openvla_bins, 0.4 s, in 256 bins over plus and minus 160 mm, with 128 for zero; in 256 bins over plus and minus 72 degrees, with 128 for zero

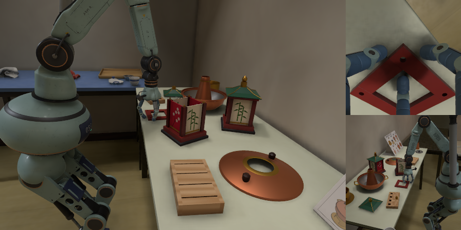R -106 5 1030, -4 93 37, -50 -34 80, 47, tips 0 -31 147, 27 16 147, -28 15 146. Base. Camera 411, 5 -93 -37

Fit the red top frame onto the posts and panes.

128 130 129 128 128 128 74 128 132 128 125 126 128 131 126 128 128 128 128
